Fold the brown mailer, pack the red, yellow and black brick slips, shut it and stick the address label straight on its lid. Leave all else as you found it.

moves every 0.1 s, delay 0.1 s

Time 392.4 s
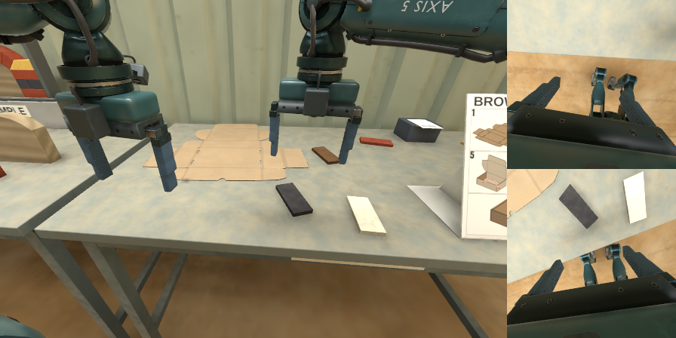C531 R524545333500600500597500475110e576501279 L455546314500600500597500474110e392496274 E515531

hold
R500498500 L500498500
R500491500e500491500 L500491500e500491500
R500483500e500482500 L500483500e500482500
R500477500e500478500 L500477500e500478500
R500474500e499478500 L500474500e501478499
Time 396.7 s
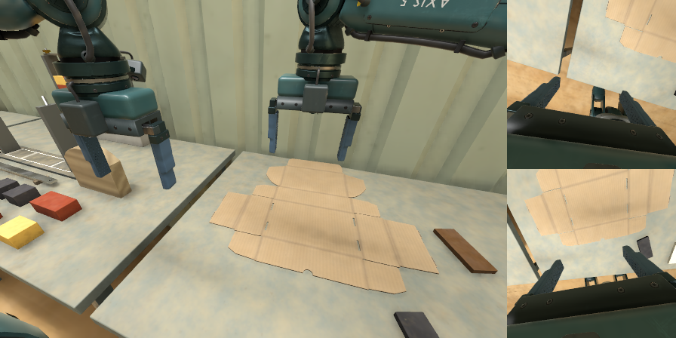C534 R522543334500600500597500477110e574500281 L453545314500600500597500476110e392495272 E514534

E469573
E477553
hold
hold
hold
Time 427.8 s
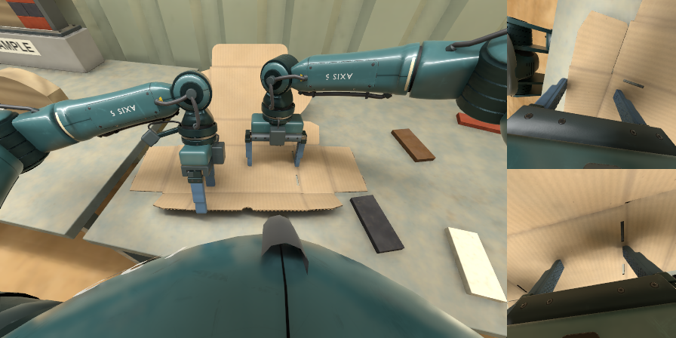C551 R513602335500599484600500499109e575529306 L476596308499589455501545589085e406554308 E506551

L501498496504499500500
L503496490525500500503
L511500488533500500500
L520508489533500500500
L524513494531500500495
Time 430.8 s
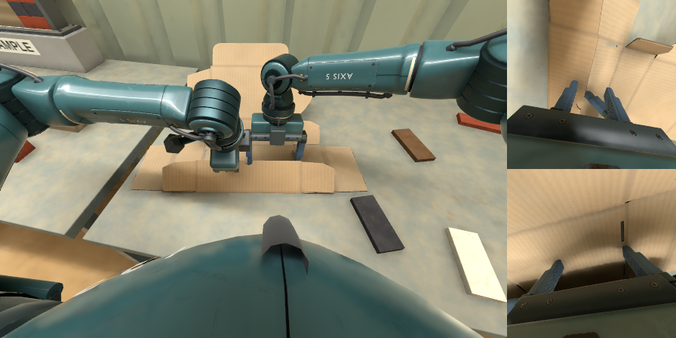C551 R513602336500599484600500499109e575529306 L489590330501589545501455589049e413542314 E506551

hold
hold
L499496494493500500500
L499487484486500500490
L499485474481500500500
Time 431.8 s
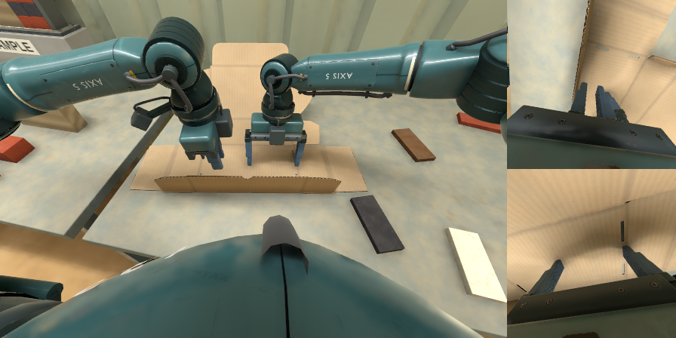C551 R513602335500599484600500499109e575529305 L479580319518598502502498600008e394544301 E506551

L460501498489501469500
L461502494500497467500
L469503482505496466500
L478504471506496468500
L485507463505496476500
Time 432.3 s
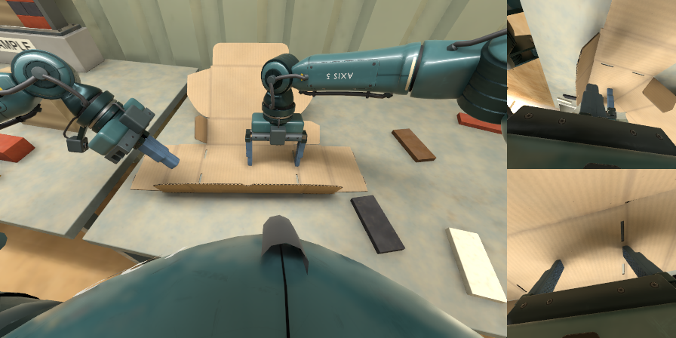C551 R513602335500599484600500499109e575529305 L460580313571570493505505600000e368539257 E506551

L491514461504497483500
L500533478502499491500
L505547498
L505531507
L501506510
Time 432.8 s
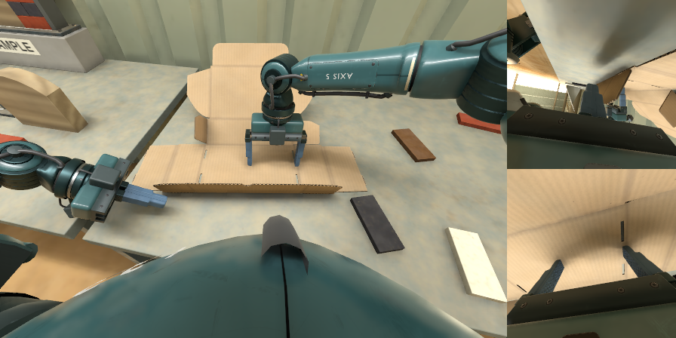C552 R513602335500599484600500499109e575529305 L458595301585552499501500600000e367535250 E506551

L495492520
L493488531
L501487536
L511489536500499499500
L521491529500499496500
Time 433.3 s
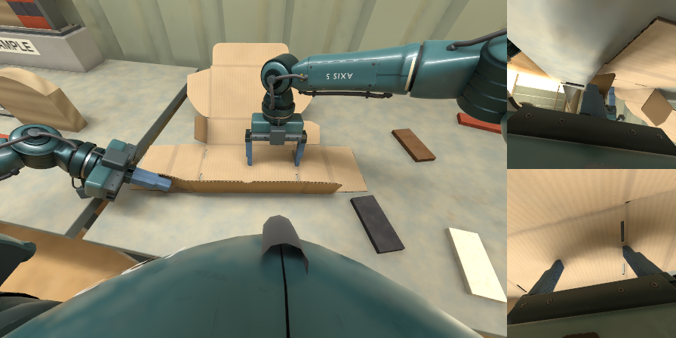C551 R513602335500599484600500499109e575529305 L458590315585553498502500600000e369542259 E506551

L528493519500500492500e508515525
L531496508500504490500e509514524
L531500499500509491500
L527505490499512491500
L522507485499512492500
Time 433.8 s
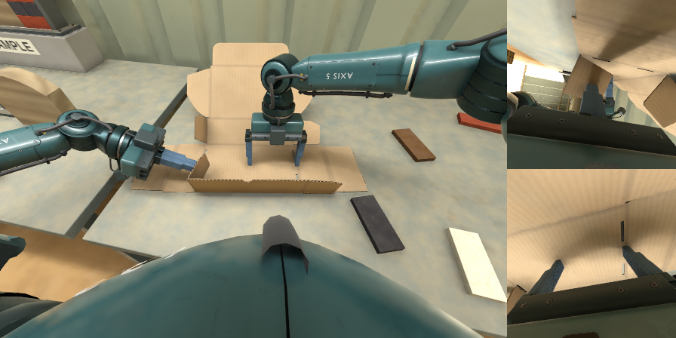C551 R513602335500599484600500499109e575529305 L473588320591540490511500599000e374552272 E506551

L515509485499510496500
L510509487499508499500
L506506491
L502503497
L494497508500495501500
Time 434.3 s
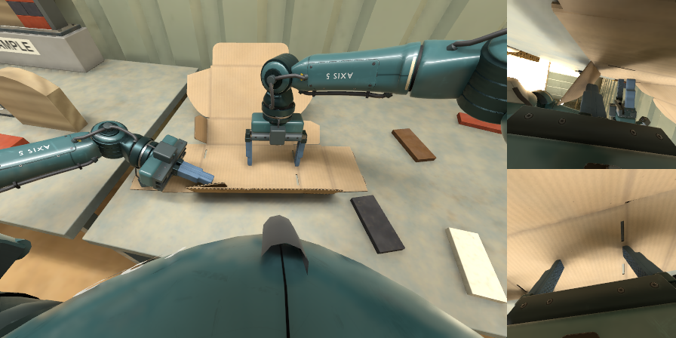C551 R513602335500599484600500499109e575529305 L479591313591534476525500597000e376556276 E506551

L487491519501489503500
L480489522501487506500
L475491518501486508500
L471494511500489508500
L470493506500494507500
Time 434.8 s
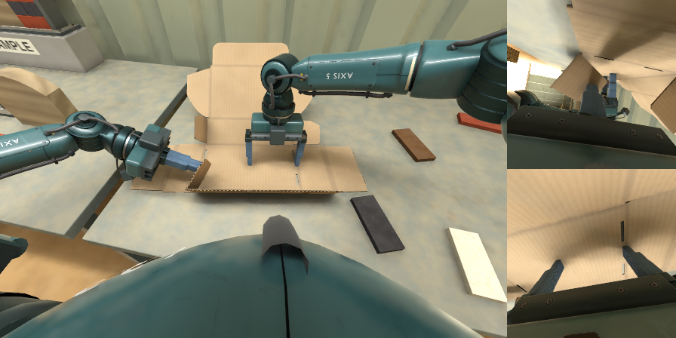C551 R513602335500599484600500499109e575529305 L470587322590543496505500600000e371547267 E506551

L476482505500498505500
L485472508500500500540
L501475521500500490540
L517483535500500481540
L523490543500500478540
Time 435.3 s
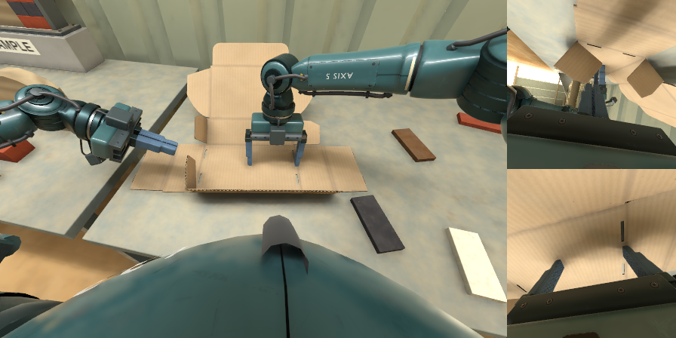C551 R513602336500599484600500499109e575529305 L463576329592539499501500600011e372547269 E506551

L522495545500500478540e523529538
L520499546500500481540e527528537
L518501543500499486540e528524534
L511502527500499493540e518515519
L504501510500500498540e507506507
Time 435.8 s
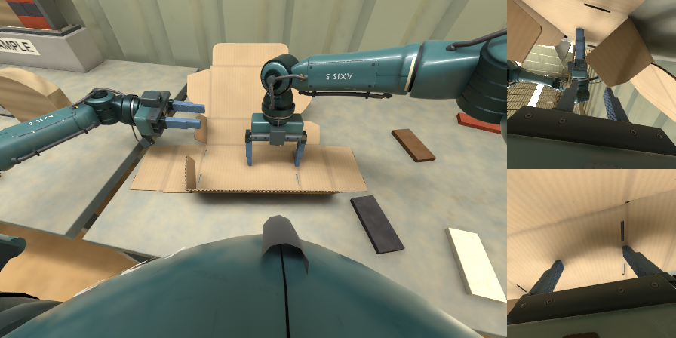C552 R513602335500599484600500499109e575529305 L474574352600506498502500600056e385561287 E506551

L501501501500500500540e500501499
L500501501500499500540e499499499
hold
hold
hold
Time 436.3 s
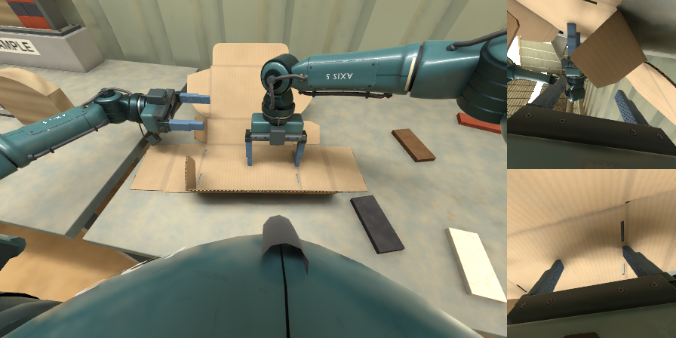C551 R513602335500599484600500499109e575529305 L474574353600505499501500600101e385561287 E506551

hold
hold
L500501501
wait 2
R500509499513500500500 L500505501
R500509499526500499500 L500509501497500500500
R500508499518499500500 L500516501487500500500
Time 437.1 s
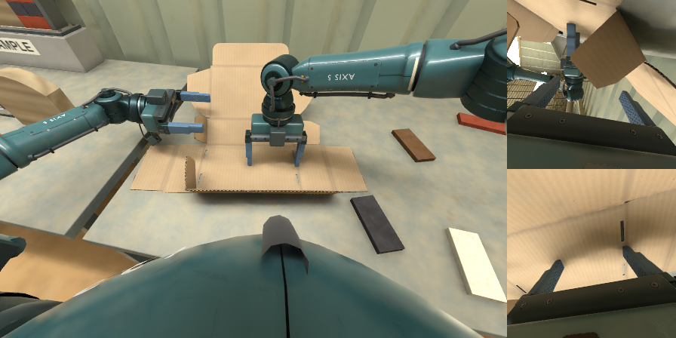C551 R513602335500600499600500498109e578524304 L474575353600506499501500600109e385561287 E506551

R501507499505499500500 L500521501478500500500
L501518497484500500500
L501511492
L501503489
L502499486
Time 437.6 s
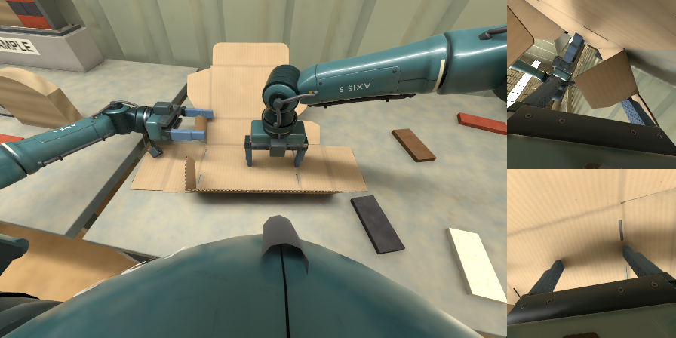C551 R513602335500600509600500499109e579523303 L474582351600505498501521598110e385563286 E506551

L502498483500501500500
L502500481501501500500
L502503481501501501500
L502504481500501501500
L502505482
